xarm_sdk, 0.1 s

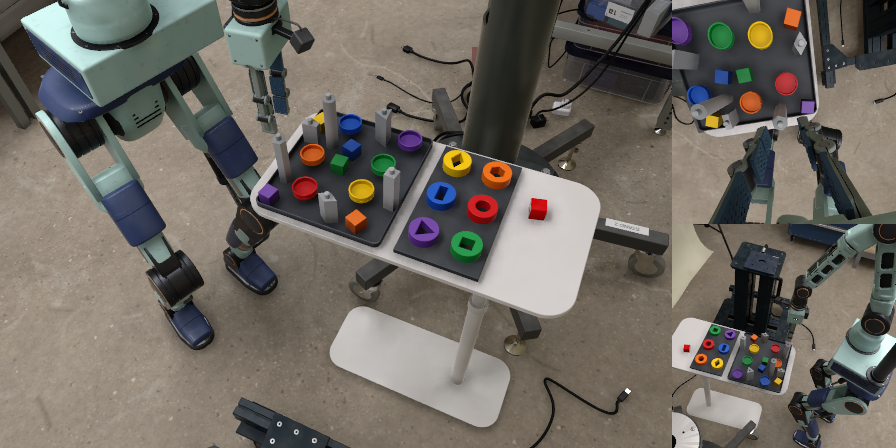R 318 93 881, 1 0 -100, 42 -91 0, 39. Base. Camera 933 -329 1519, -46 40 -79, 71 70 -6
arm.set_servo_cartesian([318.1, 93.4, 881.3, 179.8, -0.3, 24.7])
arm.set_gripper_position(239)
base.move(0.0, 0.0, 0.0)

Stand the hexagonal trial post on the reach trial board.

arm.set_servo_cartesian([311.6, 103.4, 866.6, 180.2, -0.3, 24.9])
base.move(-0.1, -0.1, 0.0)
